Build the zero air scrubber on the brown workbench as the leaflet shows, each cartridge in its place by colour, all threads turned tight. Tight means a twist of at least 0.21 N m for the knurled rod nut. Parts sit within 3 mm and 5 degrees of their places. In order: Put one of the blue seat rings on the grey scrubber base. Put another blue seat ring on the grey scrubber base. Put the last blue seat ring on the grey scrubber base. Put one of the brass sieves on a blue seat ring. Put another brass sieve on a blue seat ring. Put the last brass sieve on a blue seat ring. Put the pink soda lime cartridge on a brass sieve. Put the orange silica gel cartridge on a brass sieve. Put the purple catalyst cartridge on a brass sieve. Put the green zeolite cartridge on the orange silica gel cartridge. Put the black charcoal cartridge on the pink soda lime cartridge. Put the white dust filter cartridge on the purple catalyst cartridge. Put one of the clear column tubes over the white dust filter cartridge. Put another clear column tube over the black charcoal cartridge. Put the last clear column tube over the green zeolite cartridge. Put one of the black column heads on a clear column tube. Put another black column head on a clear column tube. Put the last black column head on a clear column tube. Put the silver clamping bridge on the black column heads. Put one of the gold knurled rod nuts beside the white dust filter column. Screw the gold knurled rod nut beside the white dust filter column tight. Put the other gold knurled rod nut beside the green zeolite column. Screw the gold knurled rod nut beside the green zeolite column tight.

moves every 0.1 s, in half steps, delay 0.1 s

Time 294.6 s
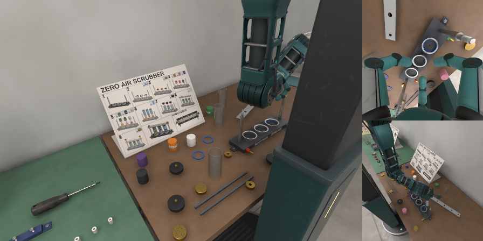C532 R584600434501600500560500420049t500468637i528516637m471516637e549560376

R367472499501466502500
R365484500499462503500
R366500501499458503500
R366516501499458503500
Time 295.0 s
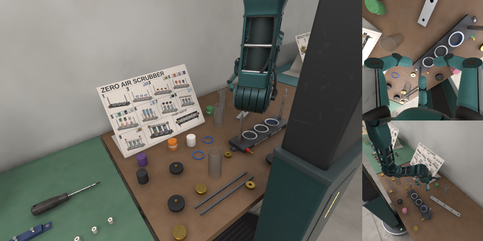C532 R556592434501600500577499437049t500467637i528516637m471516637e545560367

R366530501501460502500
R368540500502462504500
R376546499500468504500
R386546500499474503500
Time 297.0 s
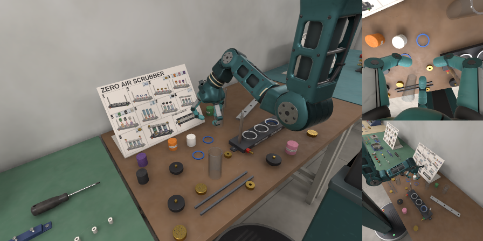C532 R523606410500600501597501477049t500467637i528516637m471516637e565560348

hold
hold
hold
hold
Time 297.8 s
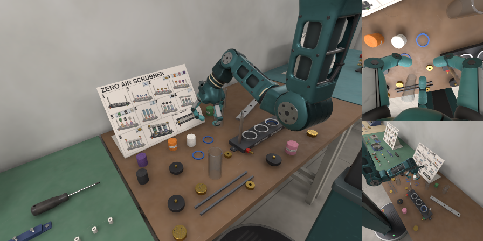C532 R522606411500600500597500477049t500467637i528516637m471516637e565560348

R483530475500490500500
R470552459500482500500
R458566449500476500500
R455572447500474500500
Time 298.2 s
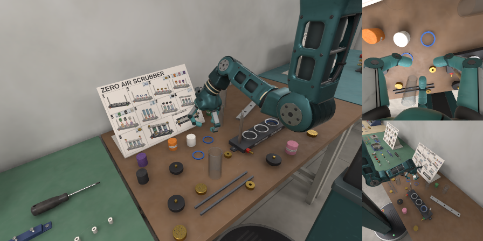C532 R517615405500600500599500487049t500467637i528516637m471516637e567560346

R457570452499474503500
R467552463499480503500
R480532474501488502500
R491516487501494502500
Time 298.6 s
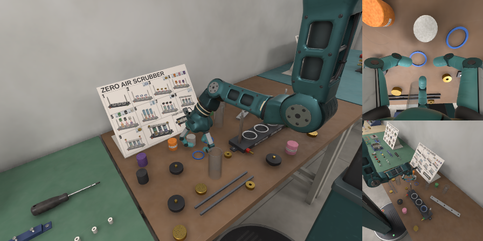C532 R510627396501600500600499503049t500467637i528516637m471516637e568560346

hold
hold
hold
hold
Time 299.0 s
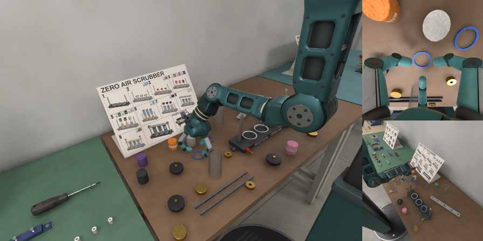C532 R508629395500600500600500506049t500467637i528516637m471516637e568560346

hold
hold
R500514500
R500530500
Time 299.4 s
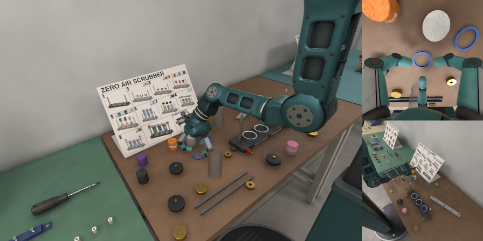C532 R508629395500600500600500506049t500467637i528516637m471516637e568560346

R498534501
R498530501
R500518500
hold
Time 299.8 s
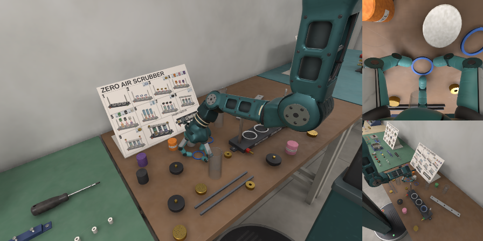C532 R508636395500600500600500506049t500467637i528516637m471516637e567560347

hold
Rt500505499i496498499m504497499
hold
hold
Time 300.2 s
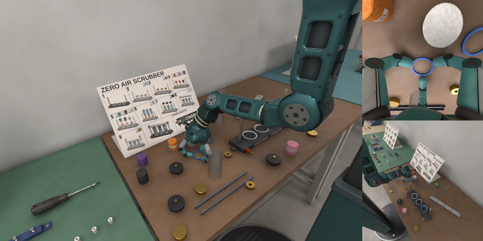C532 R508636395500600500600500506045t500470637i527515637m473515637e567560347

Ri499499499m501499499
Rt500504499i496498498m504498498
Rt500505498i495497497m505497497
Rm505497498
hold
Ri496497498
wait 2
R500490500
R500478500
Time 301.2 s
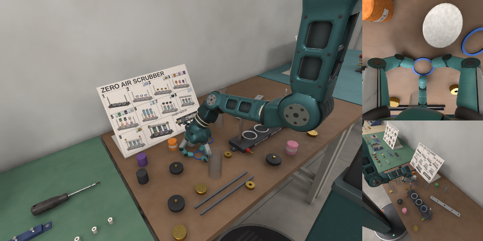C532 R508636395500600500600500506042t500472636i526515636m474515636e567560347

R504470503500502500500
R509466509500506500500
R523452518500510500500
R530442523499516498500
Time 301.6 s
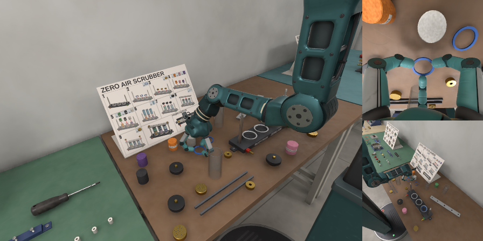C532 R510629396500600500600500503041t500472636i526515636m474515636e568560346

R526450520499514498500
R523462518500512500500
R529454521500514500500
R538440526499520498500
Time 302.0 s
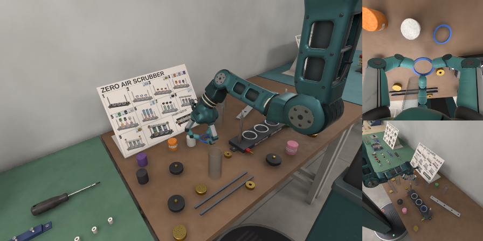C532 R516618401499600500600501492041t500472636i526515636m474515636e569560343

R547430530499524498500
R550430531500524500500
R541448524502520499500
R531466516501514497500
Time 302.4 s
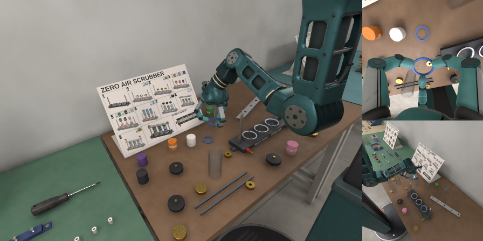C532 R526603407499600500597501475041t500472636i526515636m474515636e568560342

R535464516499518498500
R549454520499524498500
R557454518499526498500
R556460516499526498500
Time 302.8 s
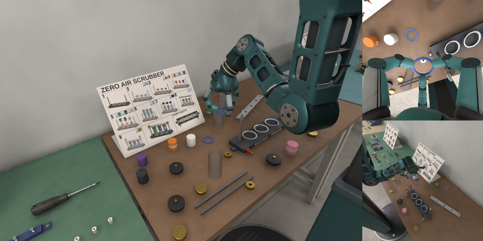C532 R535595410500600500592500460041t500472636i526515636m474515636e566560343

R548472514500522500500
R540480509502518499500
R553482507501524497500
R566482506499530498500
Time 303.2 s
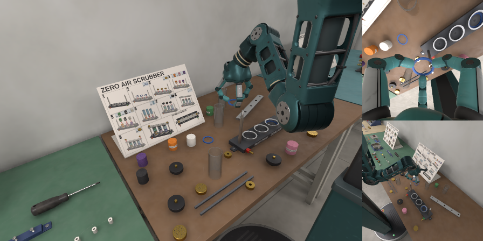C532 R546589413499600500584501445041t500472636i526515636m474515636e564560344

R558488504499526498500
R541498501499520498500
R538518499499518498500i496498499m505498498
R538540499500518500500
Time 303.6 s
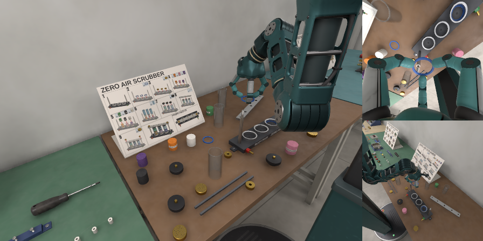C532 R559588413500600500571500429041t500472636i526515636m474515636e562560343

R529576499500514500500
R518608500501508497500
R509622500
R504618500
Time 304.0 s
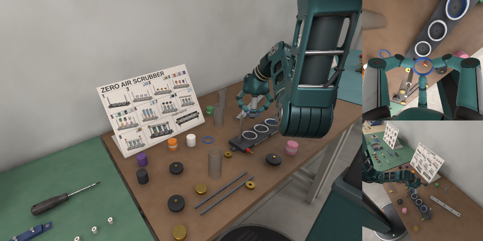C532 R563606413500600499565500424041t500472636i526515637m474515636e560559338

R500590500
R499558498
R499530498
hold
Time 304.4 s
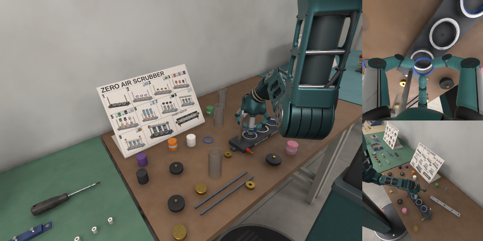C532 R563623413500600499565499424041t500472636i526515637m474515636e560559336

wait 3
Ri495499498m505498498
hold
hold
R498510501i495499498m505498498
R496520502i495499498m505498498
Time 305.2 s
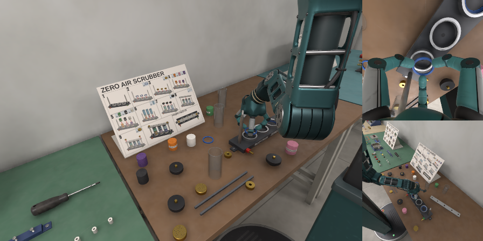C532 R563624413500600500565500424041t500472636i526515637m474515636e560559336

R497522504i495499498m505498498
R498518501i495499498m505498498
R500510500i495499498m505498498
Ri495499498m505498498
